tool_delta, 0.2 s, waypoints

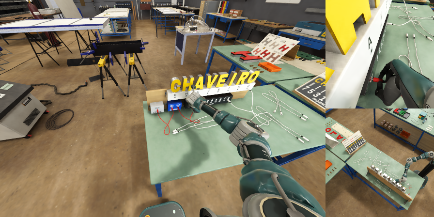R 226 619 610, -30 83 46, 95 29 9, 0, tips 16 35 106, 18 56 109, 6 44 63, -10 43 56, -22 42 51. Base. Head -11 46. Camera 667, 0 72 70, 100 0 0

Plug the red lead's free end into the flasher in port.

R506498503500500500501t505521486i505479484m500500500r500500501l500500500 B500500500 E500500
